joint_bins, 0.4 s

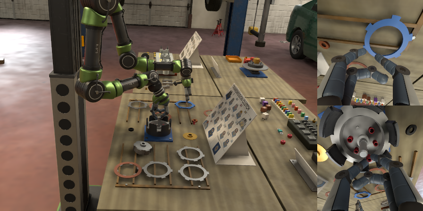R joints -42 -14 108 -25 -67 -115, 356 -1 909, -4 20 -98, -97 25 9, 0, tips 0 -12 146, 12 9 148, -12 -21 97. L joints 6 8 82 -35 -79 -88, 549 314 892, 18 -9 -98, 0 100 -9, 0, tips 0 19 146, 12 -17 147, -12 22 97. Torso joints 781. Base. Camera 296 -1569 1650, 3 92 -40, 100 -1 5

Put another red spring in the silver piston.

127 129 117 126 137 133 0 128 128 128 128 128 128 128 128 128 128 128 128 128 128 128 0 128 128 128 128 128 128 128 128 128 128 128 128 128
